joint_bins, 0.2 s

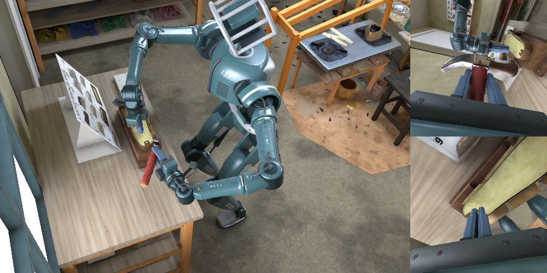R joints 104 7 -107 75 -65 78 96, 477 25 139, -10 6 -99, -56 -83 0, 3. L joints 85 72 -97 90 4 63 167, 483 244 251, 17 -99 -1, 0 1 -100, 30. Torso joints 352. Base. Camera 763 1140 1476, -30 -57 -77, -91 40 7

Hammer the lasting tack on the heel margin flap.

132 157 126 153 124 127 119 12 128 128 128 128 128 128 128 1 128 128 128 128
